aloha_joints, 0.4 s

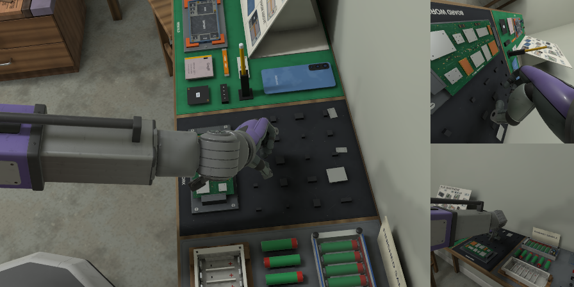R joints 13 74 142 46 -54 -126, 745 -51 41, 52 -14 -84, 18 98 -5, 14, tips 17 24 104, 17 71 105, 6 36 87, -9 31 78, -19 32 70. Torso joints 698. Base. Camera 553 -608 908, 10 58 -81, 95 -30 -10
[0.228, 1.290, 0.142, 0.809, -0.947, -2.196, 0.15, 0.017, 0.024, 0.104, 0.017, 0.071, 0.105, 0.006, 0.036, 0.087, -0.009, 0.031, 0.078, -0.019, 0.032, 0.070, 0.698, 0.000, 0.000, 0.000]

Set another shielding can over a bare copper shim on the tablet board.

[0.278, 1.308, 0.230, 0.897, -0.976, -2.287, 0.16, 0.017, 0.025, 0.104, 0.017, 0.072, 0.106, 0.006, 0.036, 0.087, -0.009, 0.031, 0.077, -0.018, 0.032, 0.070, 0.698, 0.000, 0.000, 0.000]
